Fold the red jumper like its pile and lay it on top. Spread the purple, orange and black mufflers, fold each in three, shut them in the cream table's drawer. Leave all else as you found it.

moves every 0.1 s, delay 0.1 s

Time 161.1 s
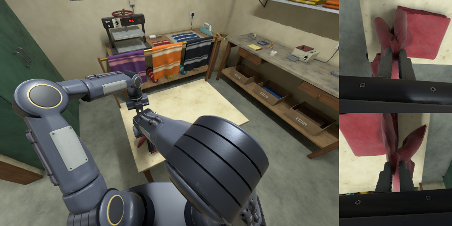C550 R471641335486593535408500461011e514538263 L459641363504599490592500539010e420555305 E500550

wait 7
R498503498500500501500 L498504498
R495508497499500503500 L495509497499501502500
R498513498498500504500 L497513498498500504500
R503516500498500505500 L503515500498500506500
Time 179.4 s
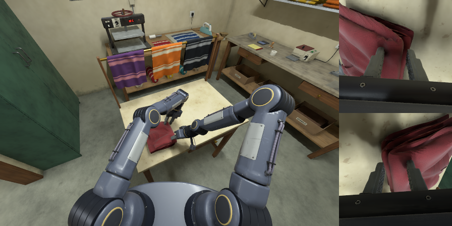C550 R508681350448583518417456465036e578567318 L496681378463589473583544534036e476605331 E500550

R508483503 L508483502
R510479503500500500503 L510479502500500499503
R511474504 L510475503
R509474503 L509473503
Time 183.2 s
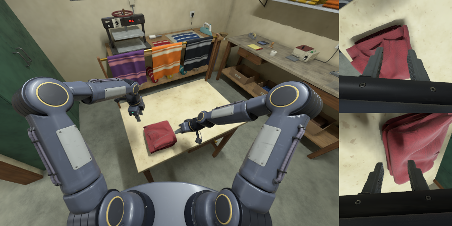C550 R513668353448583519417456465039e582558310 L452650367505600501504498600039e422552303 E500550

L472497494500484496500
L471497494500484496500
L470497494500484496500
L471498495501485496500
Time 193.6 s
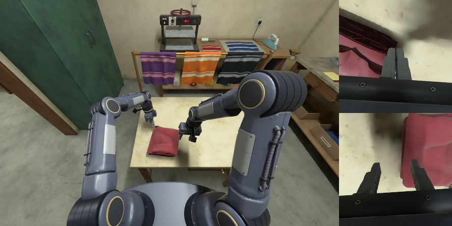C550 R522666340483598500402483499049e552543301 L472687375521593468499532595001e434591331 E500550

L500491495512500499500
L500490495512500499500
L500489494512500500500
L500490492512500500500
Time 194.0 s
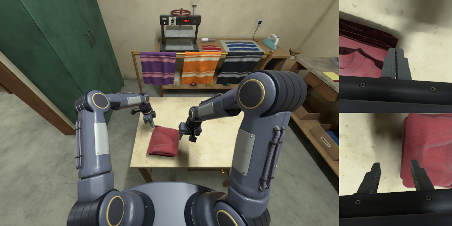C550 R522666340483598500402483499049e552543301 L472683373521597485499515599001e430579326 E500550

L500491492511500500500
L500492491512500500500
L500493491512501500500
L499495491512500500500
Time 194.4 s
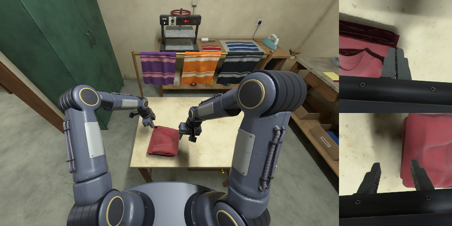C550 R522666341483598500402483499049e552543301 L471680370521598502499498600001e428569320 E500550

L499496491512500500500
L500498491511500500500
L500499491511500500500
L500501492512500500500
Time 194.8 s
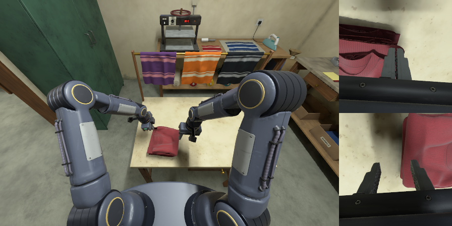C550 R522666341483598500402483499049e552543301 L471679366521596519499481598001e430562316 E500550

L500502493512500500500
L500503494512500500500
L501504495512500500500
L501504496511500500500
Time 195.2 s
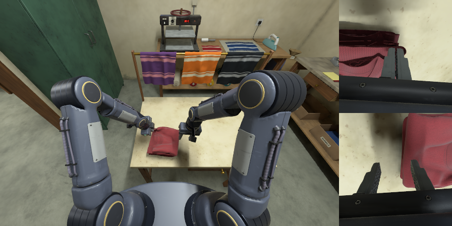C550 R522666341483598500402483499049e552543301 L471681364521591536499464593001e442557314 E500550

L500504497511500500500
L500505498512500500500
L500504499512500501500
L500501500508500501500
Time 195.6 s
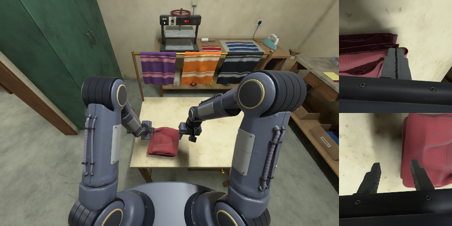C550 R522666341483598500402483499049e552543301 L471683363521584550499449586001e461558315 E500550

L499500500
L499500499
hold
hold
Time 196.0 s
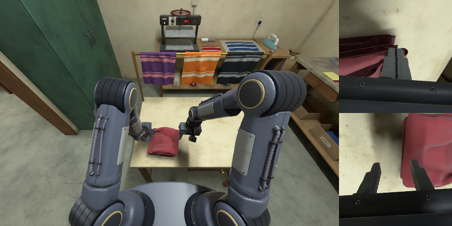C550 R522666341483598500402483499049e552543301 L471683364520583552499447585001e463558315 E500550

L501500498
L500501496
L499501496
L499501496500500500510
L499500499
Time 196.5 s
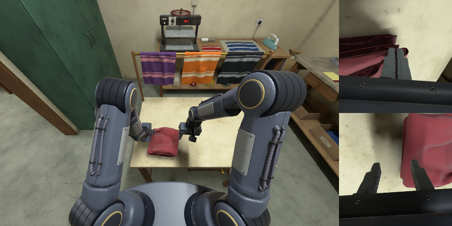C550 R522666341483598500402483499049e552543301 L471683363520583553499447584001e464559315 E500550

L500499501500500500518
L500498503
L499497503
L496499498
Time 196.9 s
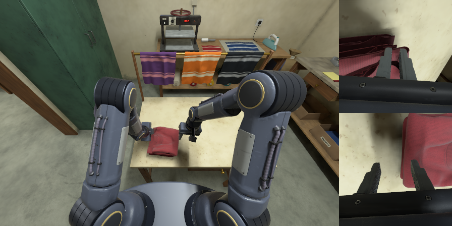C550 R522666341483598500402483499049e552543301 L471682364521582553499446584018e463558315 E500550

L492500493
L487498492
L484495492499500500505
L480491494
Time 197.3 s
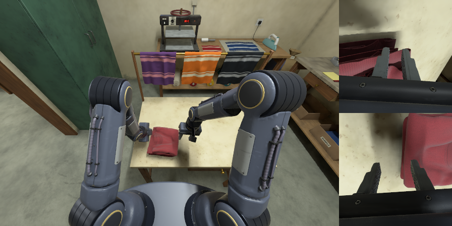C550 R522666341483598500402483499049e552543301 L466682362521583552499447585024e459557314 E500550

L478488496499500500506
L479484497495500500500
L481481497490500500500e437485479
L484484500492500500500e446491482
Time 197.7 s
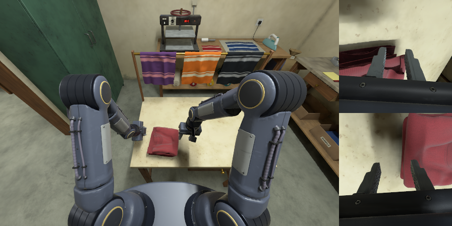C550 R522666341483598500402483499049e552543301 L457675360521587545499454589030e440551308 E500550

L491492501e476498492
Le494501499
hold
R500499499
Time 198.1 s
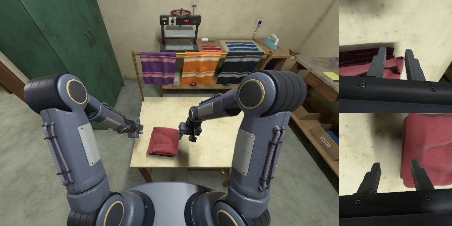C550 R522666341483598500402483499049e552543301 L455673361521588543499456590030e434550306 E500550

R492499498500500499500 L500498500500499500500
R482499498500500498500 L498496501500497500500
R472500498500500497500 L496494503500495500500
R465500498500500496500 L495492503499494500500
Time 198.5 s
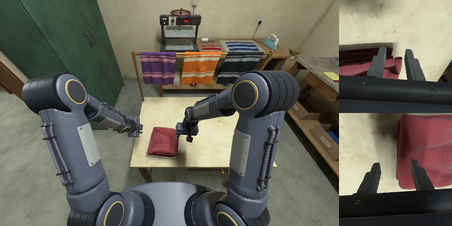C550 R515666340485599500401485499049e546543301 L454672362519588544496456590030e434549305 E500550

R464500497500500495500 L495491504499493500500
R466500497500500495500 L494490504499493499500
R470501497501500495500 L495490504499493499500
R474501497500500495500 L494490504499493500500
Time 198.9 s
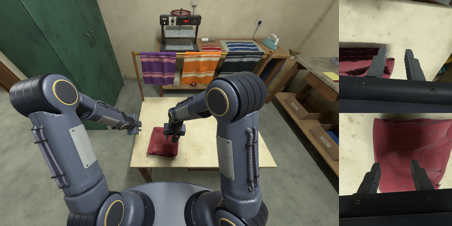C550 R500666339493600500400493499049e531545299 L452668364515589544486458590030e429548302 E500550

R479501497500500496500 L495491504499493500500
R482502497500500496500 L495491504500493500500
R485507497500500496500 L495491504500493499500
R488513497 L495490504499494499500e497498496
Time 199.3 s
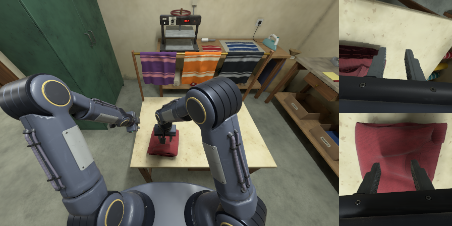C550 R492668338500600500400500499049e521548298 L449665366511589545476459588030e428547299 E500550

R492517498 L495491505499493500500e498498496
R495517499 L496491505499493500500e499498497
R499516498 L495491504499493500500
R500516497 L495490504500494500500
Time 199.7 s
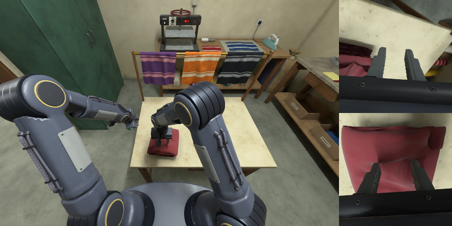C550 R489675338500600500400500499049e516553301 L447661368507590544467461586030e428546298 E500550

R501515496 L495490503500494500500
R501514496 L495490504499493499500
R501512495 L495490504499493499500
R500510495 L495491504499493500500
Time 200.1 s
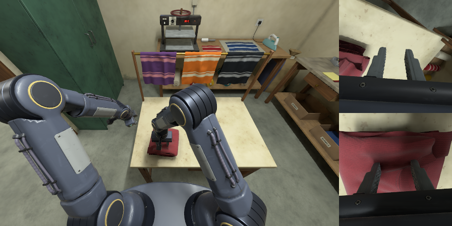C550 R490682336500600500400500499049e514556303 L444657370504590544459462583030e427545296 E500550

R501506496 L495491504499493500500
R501505496 L495491504499493500500
L496492503500495500500
R501503497500500500500 L497494502500496500500
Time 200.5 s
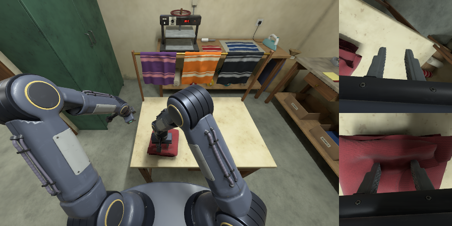C550 R489683336500600500400500499049e513557303 L442654372500590543451463579030e428544295 E500550

L499496501
hold
hold
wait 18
R501496497
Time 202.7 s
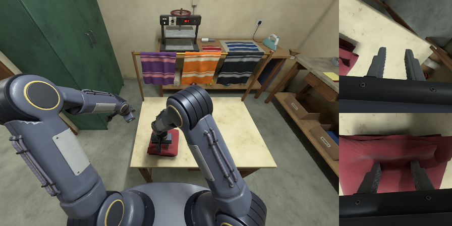C550 R489683336500600501400500499049e513557303 L441653372500591542449463578030e428544295 E500550

R501489497
R501481500
R501474504
R502473514
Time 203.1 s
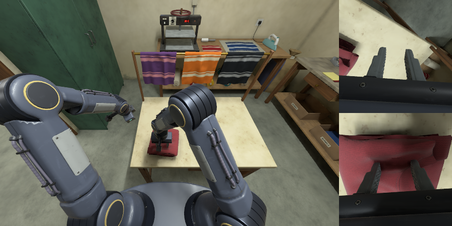C550 R490677336500600500400500499049e516552300 L442653372500591542449463578030e428544294 E500550

R503478525
R503488537
R503497543
R503505541
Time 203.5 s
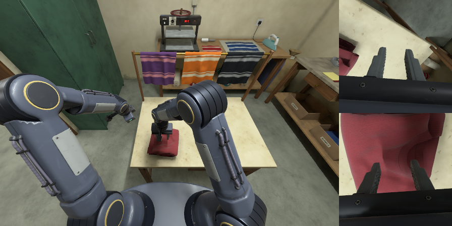C550 R490670349500600500400500499049e519555305 L441653373500591542449463578030e428544295 E500550

R503511534
R502516523
R501519513
R500518505
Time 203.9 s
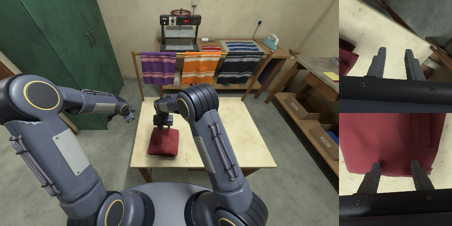C550 R491675361500600500400500499049e518563313 L441653372500591542449463578030e428544294 E500550

R500515503
R500512502
R501509502
R501506502
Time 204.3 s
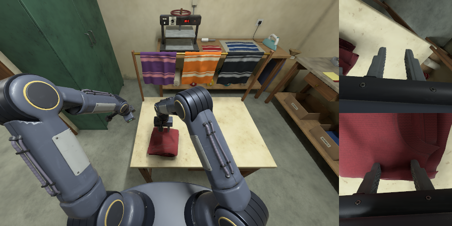C550 R490682363500600500400500499049e517567315 L441653372500591542449463578030e428544294 E500550

hold
R501497500
R502491500
R502481500
